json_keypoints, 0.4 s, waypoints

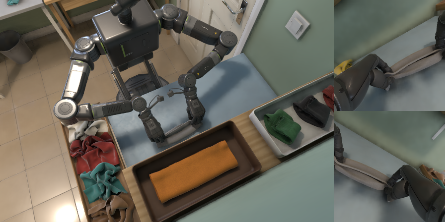R 555 -77 25, 26 17 -95, 97 -5 25, 4, tips 16 34 125, 17 54 126, 5 53 125, -12 47 121, -28 49 109. L 555 93 25, 25 -17 -95, -97 -4 -25, 5, tips 14 -32 125, 20 -52 126, 4 -53 126, -13 -48 122, -27 -49 109. Base. Camera 841 -172 1043, -36 16 -92, 46 89 -3
{"right": {"points": [524.3, -97.7, 139.5, 543.4, -76.7, 22.3, 566.7, -77.8, 28.3], "thumb": [16.4, 34.3, 124.7], "index": [17.2, 53.6, 126.2], "middle": [5.0, 53.1, 125.5], "ring": [-12.2, 46.8, 121.0], "little": [-27.7, 48.9, 109.1]}, "left": {"points": [524.6, 113.7, 139.3, 542.9, 93.0, 21.9, 567.3, 93.9, 28.2], "thumb": [14.4, -32.1, 125.0], "index": [19.9, -52.1, 125.9], "middle": [4.2, -52.7, 125.8], "ring": [-12.7, -47.8, 121.8], "little": [-27.3, -49.3, 109.3]}, "base": [0.0, 0.0, 0.000]}

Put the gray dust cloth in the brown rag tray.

{"right": {"points": [526.8, -98.2, 156.4, 546.9, -78.4, 39.4, 566.3, -79.4, 44.3], "thumb": [18.8, 64.9, 110.6], "index": [19.3, 34.1, 117.7], "middle": [4.6, 43.9, 121.3], "ring": [-11.9, 45.1, 120.2], "little": [-27.8, 49.2, 109.1]}, "left": {"points": [525.0, 113.9, 155.6, 547.3, 93.7, 39.0, 566.6, 94.5, 44.3], "thumb": [18.6, -67.0, 110.0], "index": [19.3, -33.5, 117.8], "middle": [5.1, -43.3, 121.4], "ring": [-11.9, -44.2, 120.1], "little": [-27.3, -49.5, 109.3]}, "base": [0.2, 0.0, 0.000]}
